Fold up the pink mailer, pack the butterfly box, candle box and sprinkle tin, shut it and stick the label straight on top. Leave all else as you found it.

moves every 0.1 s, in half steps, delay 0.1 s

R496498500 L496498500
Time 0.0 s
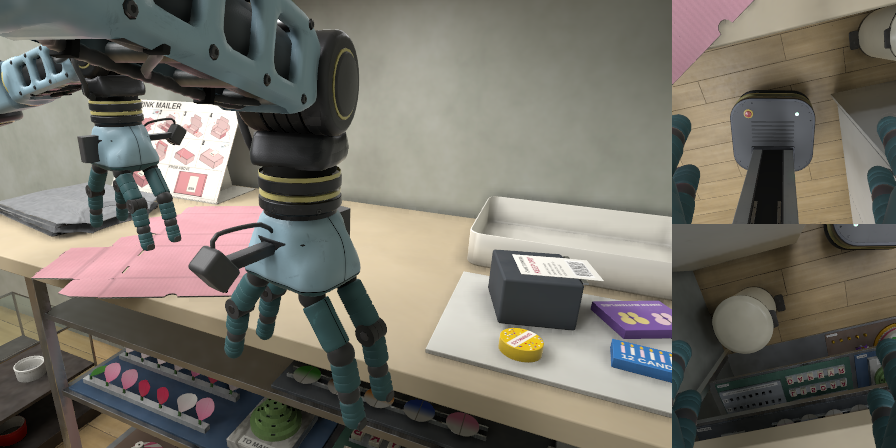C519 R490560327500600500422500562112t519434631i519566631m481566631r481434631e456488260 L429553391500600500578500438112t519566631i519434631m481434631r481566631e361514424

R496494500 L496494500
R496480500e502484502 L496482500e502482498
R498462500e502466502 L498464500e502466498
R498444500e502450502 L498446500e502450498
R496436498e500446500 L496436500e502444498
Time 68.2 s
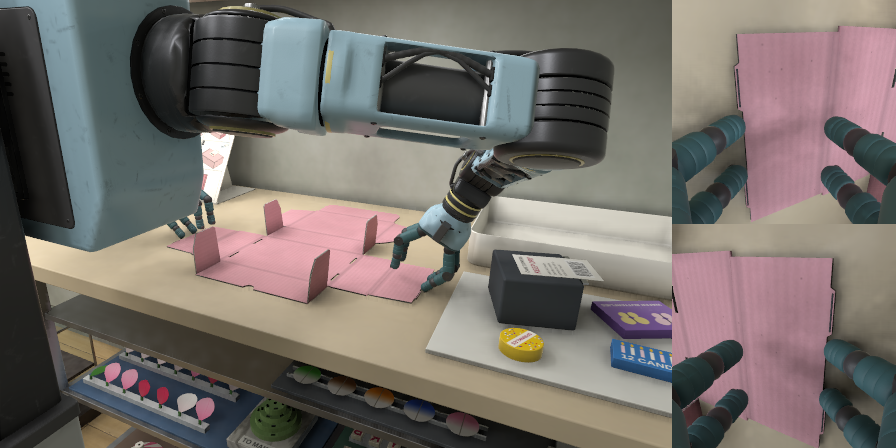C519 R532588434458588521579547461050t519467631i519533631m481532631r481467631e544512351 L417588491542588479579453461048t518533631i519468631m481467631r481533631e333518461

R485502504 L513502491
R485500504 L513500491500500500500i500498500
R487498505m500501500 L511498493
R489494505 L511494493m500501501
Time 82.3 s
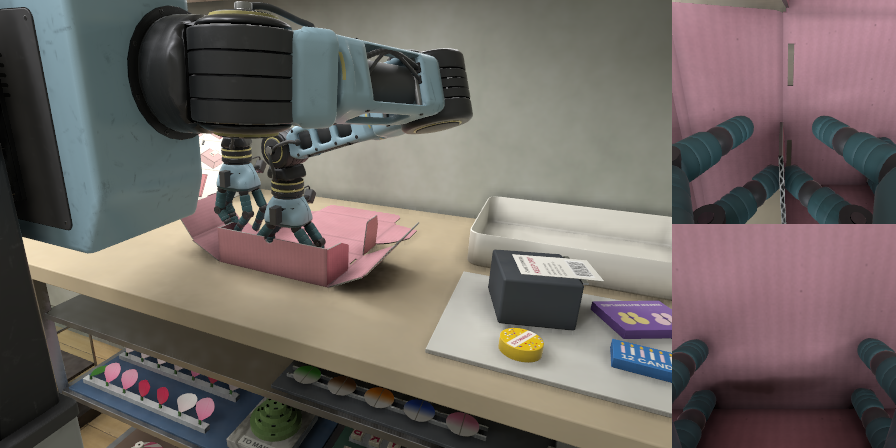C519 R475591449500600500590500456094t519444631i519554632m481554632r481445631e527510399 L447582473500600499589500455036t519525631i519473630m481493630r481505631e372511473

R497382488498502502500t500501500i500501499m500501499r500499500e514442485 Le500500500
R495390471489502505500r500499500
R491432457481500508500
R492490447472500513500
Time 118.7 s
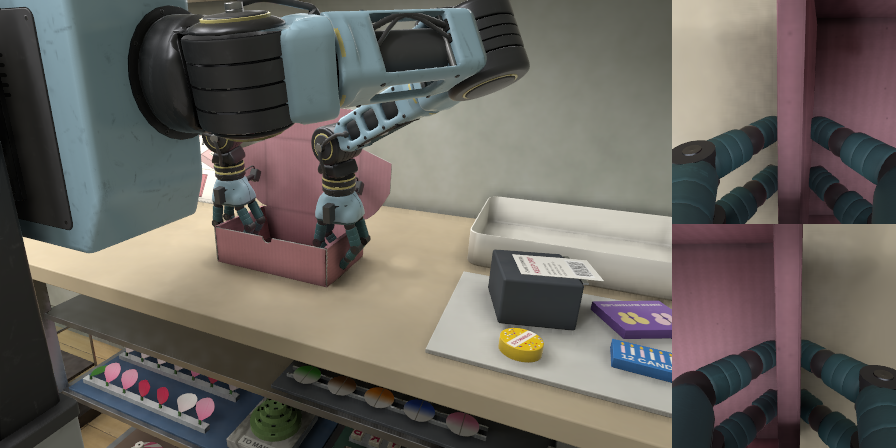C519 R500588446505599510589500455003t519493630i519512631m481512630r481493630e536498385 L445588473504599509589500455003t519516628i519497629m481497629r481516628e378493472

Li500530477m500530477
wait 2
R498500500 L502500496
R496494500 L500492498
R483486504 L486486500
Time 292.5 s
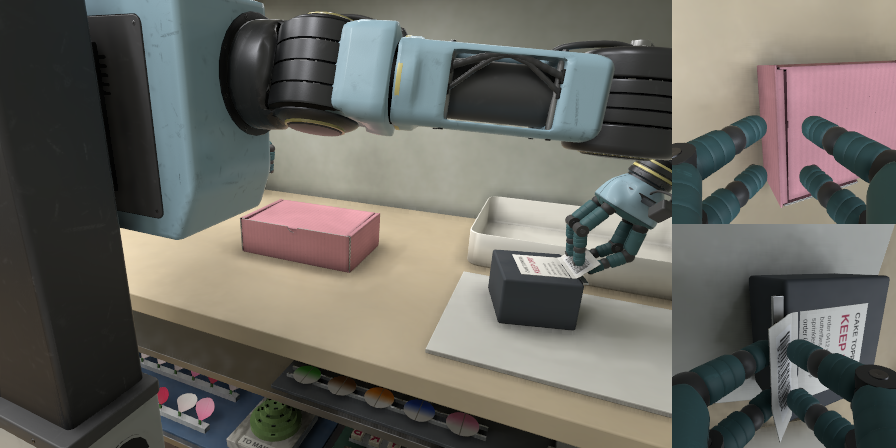C519 R590570406454588508413453515004t518489631i519509631m481509631r481491631e560510351 L453558497538592494583463457021t519519631i519481631m481481631r481519631e360498477

R496492500t500504501m500499500
R496494500t500504500i500499499
R496488500t500501499i500496498m500495498r500505498
R494478499t500504497i500489495m500488495r500511495
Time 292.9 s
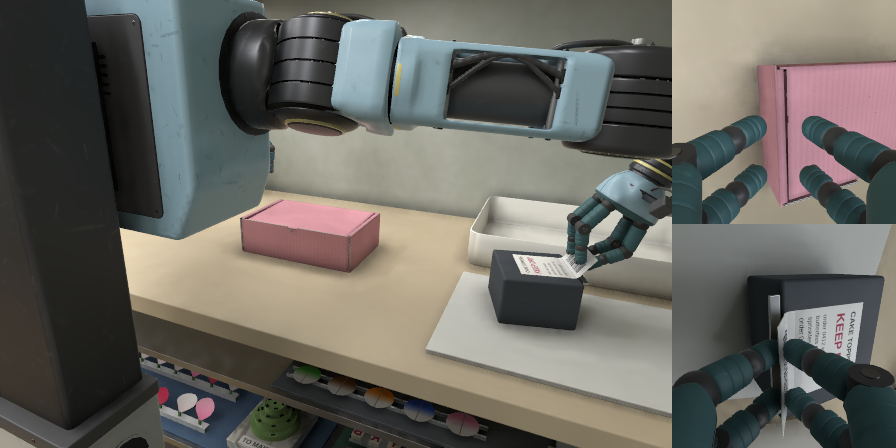C519 R590568406453588508413453515000t519493631i519507632m481508632r481493632e560510350 L453558497538592494583463457021t519519631i519481631m481481631r481519631e360498477

R490462501t500508496i500483492m500482492r500516492
R486450500t500510495i500482491m500481490r500517490
R484446500m500482491
R484446500500498500500i500484492r500516491
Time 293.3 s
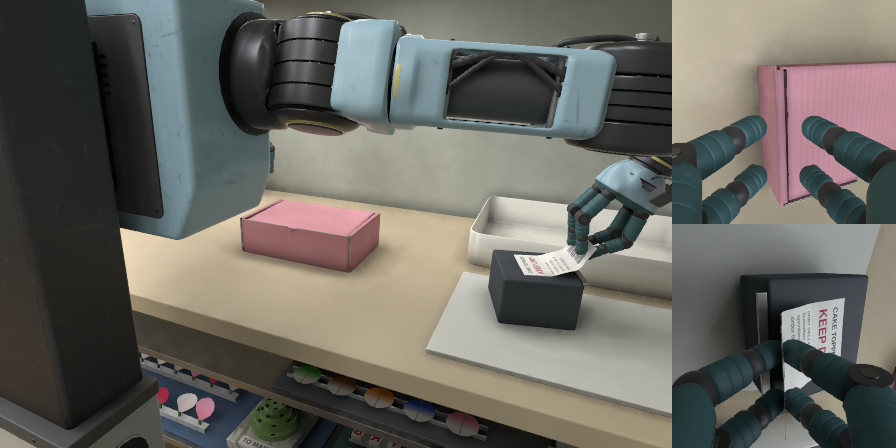C519 R590565407454588508413453516000t519493630i519505631m481506632r481494632e560508349 L453558497538592494583463457021t519519631i519481631m481481631r481519631e360498477

R480432502
R471420507500492500500t500508496
R455422521500470502500e506486519
R438440537500442504500e511490547
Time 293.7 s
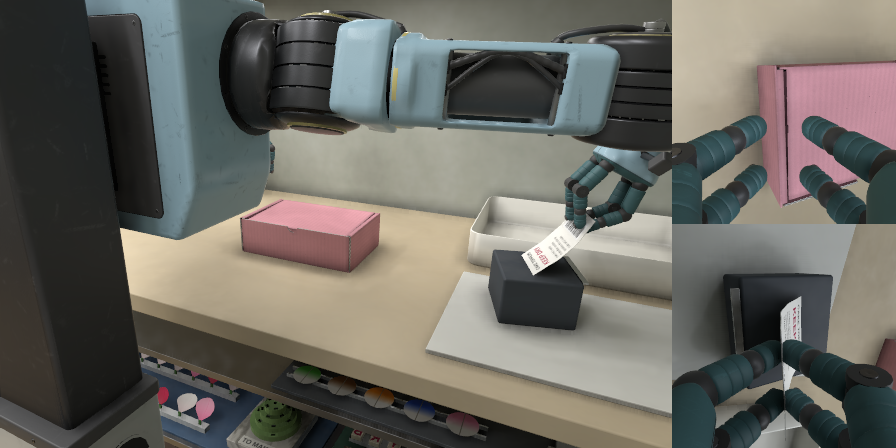C519 R586553407454588507413453514000t519493630i519505631m481506632r481495631e559506347 L453558497538592494583463457021t519519631i519481631m481481631r481519631e360498477

R419464556497412508500e511486580 Le504498500
R406480566497392508500e509470598 Le504500500
R400486572495380508500e502446609
R398488571495376508500e493438616
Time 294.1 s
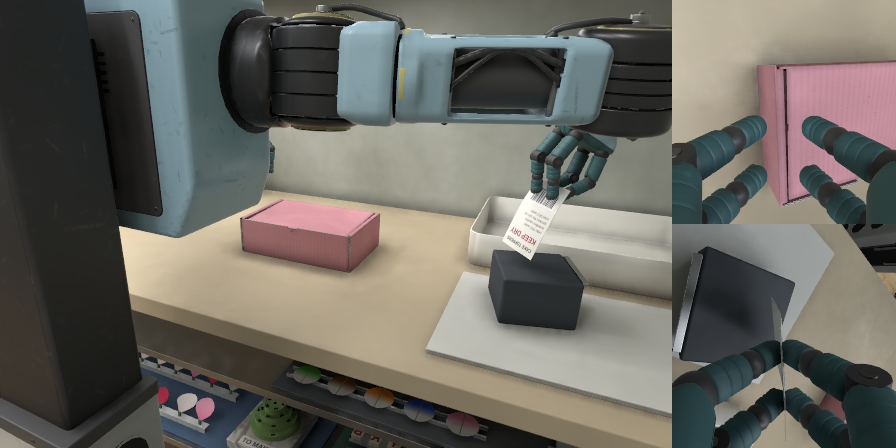C519 R577545413452587491414451484000t519493630i519505631m481506632r481495631e561504357 L453558497538592494583463457021t519519631i519481631m481481631r481519631e360498477

R396488569493376505500e483436621
R396490567493376505500e471438618
R394490567494376503500e461444618
R394492567494376503500e449444617
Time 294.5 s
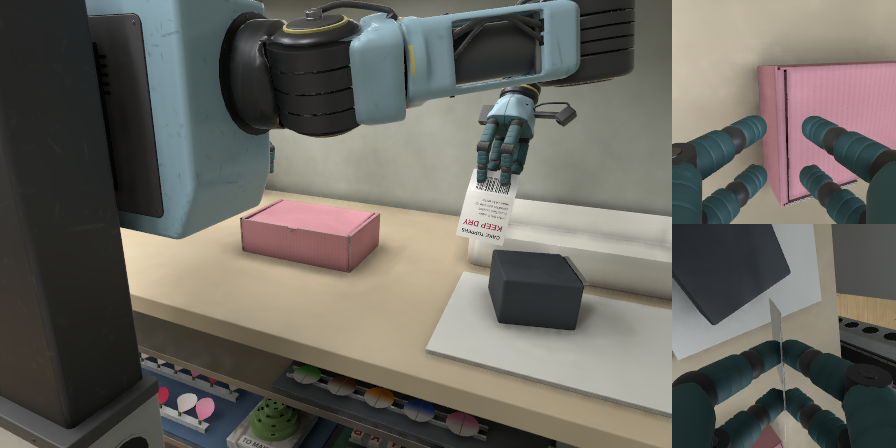C519 R558543426472584454454446429000t519493630i519505631m481506632r481495631e559493376 L453558497538592494583463457021t519519631i519481631m481481631r481519631e360498477

R394492567492376503500e435440612
R394494567492378501500e426440605
R394498565492378499500e421450596
R395502563494376497500e416452583
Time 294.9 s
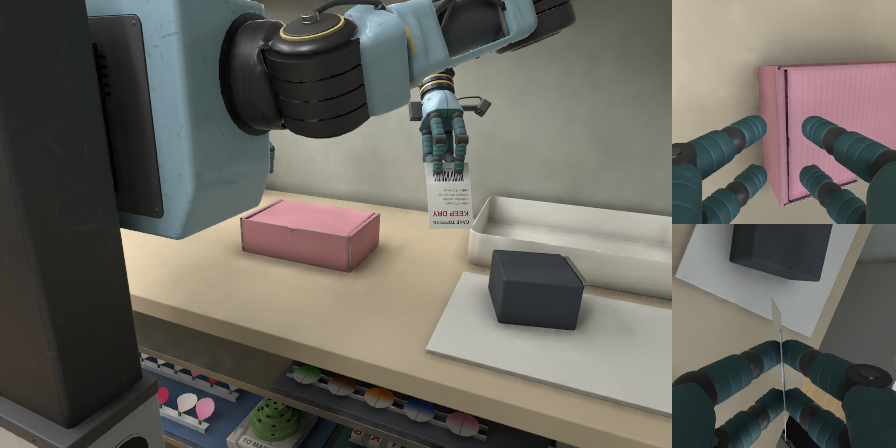C519 R543542436506582443506442418000t519493630i519505631m481506632r481495631e549483395 L453558497538592494583463457021t519519631i519481631m481481631r481519631e360498477

R395506561494376495500e420462572
R397510559494376495500e425470560
R397512559496376496500
R399514559496376496500i500485492m500482490r500516492
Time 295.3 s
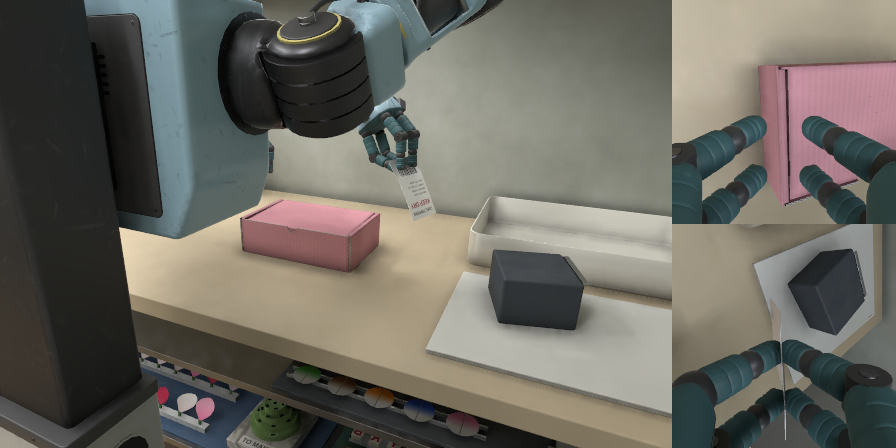C519 R524543449550578462561438451000t519493630i519505631m481506632r481495631e535476408 L453558497538592494582463457021t519519631i519481631m481481631r481519631e360498477

R401514560499376494500
R403514558501376494500
R403512558503376494500
R410512555505382494500
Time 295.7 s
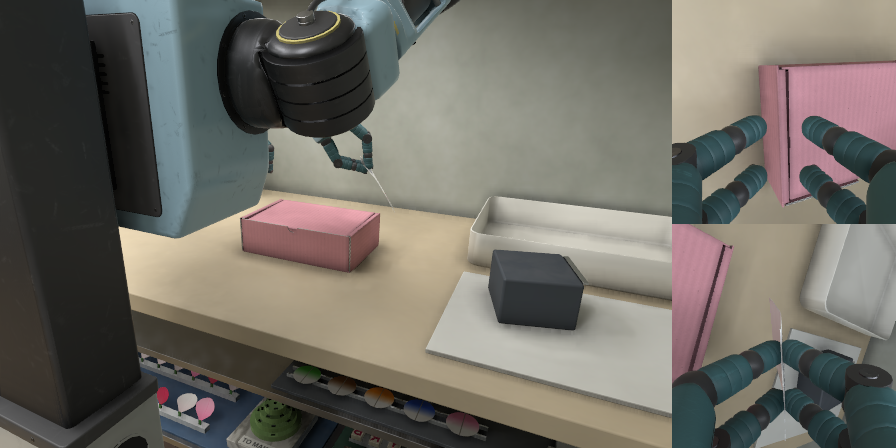C519 R510545459566575498575434498000t519493630i519505631m481506631r481495631e526473414 L453558497538592494582463457021t519519631i519481631m481481631r481519631e360498477

R435508539504416496500
R466502520504454500500
hold
R500498500
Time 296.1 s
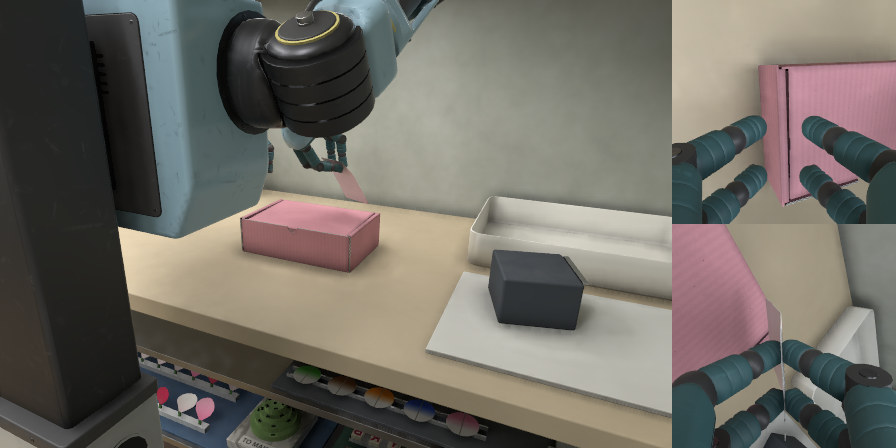C519 R495547469557573539560431542000t519493630i519505631m481506631r481495631e523472414 L453558497538592494582463457021t519519631i519481631m481481631r481519631e360498477

hold
L500498496
hold
hold
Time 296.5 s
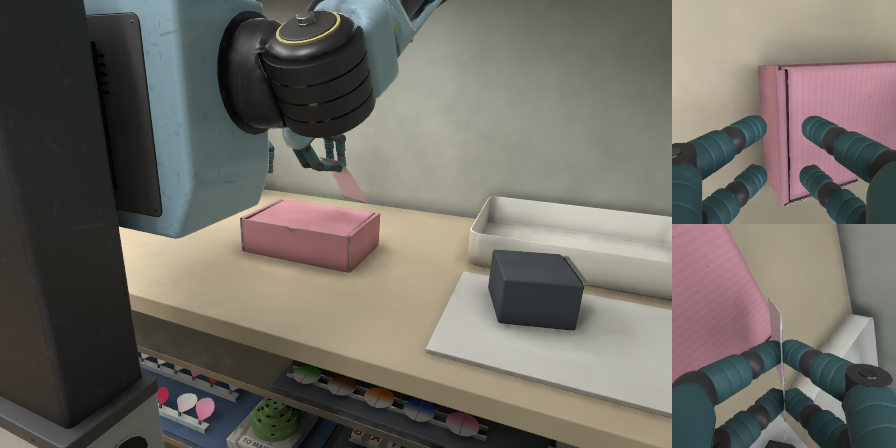C519 R495547469555573540560432542000t519493630i519505631m481506631r481495631e524472414 L453558497538592494582463457021t519519631i519481631m481481631r481519631e360498477

R504500496
R505500494
hold
R502500496
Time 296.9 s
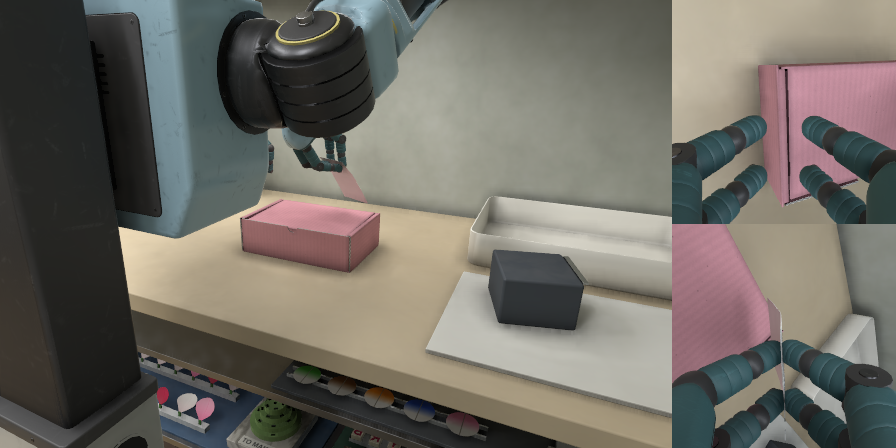C519 R495547469555573540560432542000t519493630i519505631m481506631r481495631e525472414 L453558497538592494582463457021t519519631i519481631m481481631r481519631e360498477

hold
hold
R470504517502460498500
R444508536502424496500
R435508541503412494500
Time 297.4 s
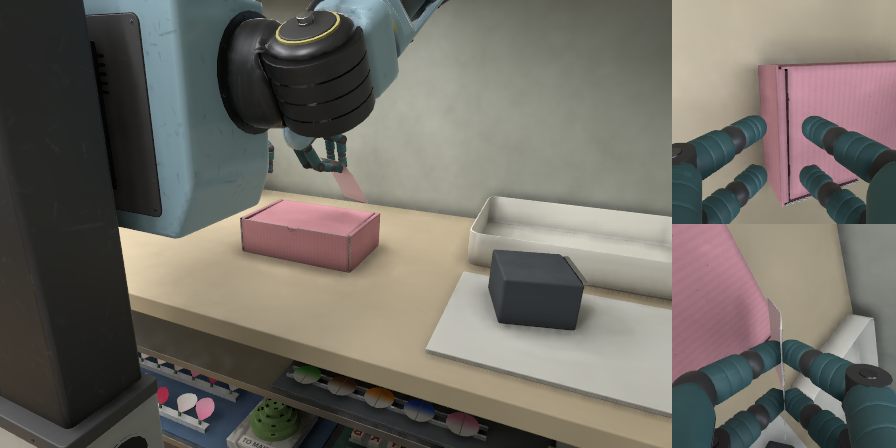C519 R495547469555573541560432542000t519493630i519505631m481506631r481495631e525472414 L453558497538592494582463457021t519519631i519481631m481481631r481519631e360498477

R448506533503428494500
R470502517502456498500
hold
hold
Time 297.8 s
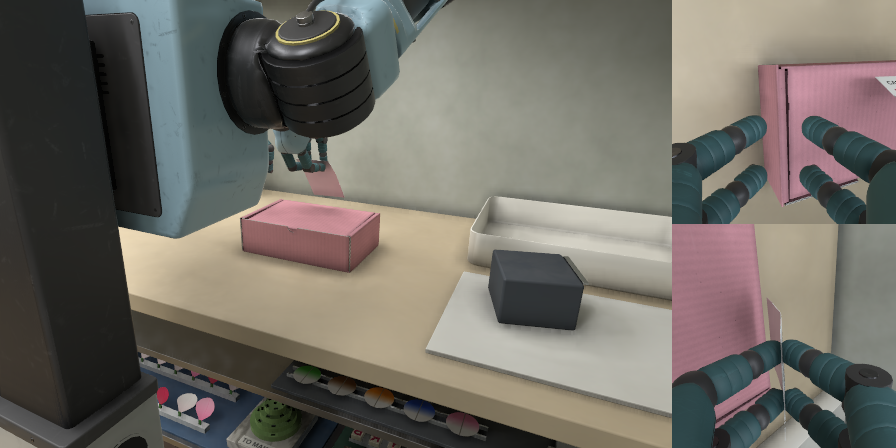C519 R485549477533571562532430563000t519493630i519505631m481506631r481495631e527472413 L453558497538592494582463457021t519519631i519481631m481481631r481519631e360498477

hold
hold
R499516494
R495532491t500507497m500481490
